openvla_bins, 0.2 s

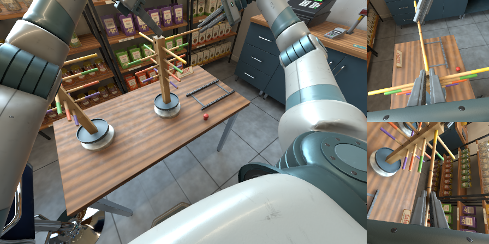R 88 -455 671, -81 28 52, -44 -87 -21, 9. L -101 -362 551, 52 19 83, 57 65 -51, 9. Base. Camera 1422, 0 -62 -79

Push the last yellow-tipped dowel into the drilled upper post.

126 129 126 128 128 128 17 128 128 128 128 128 128 0 128 128 128
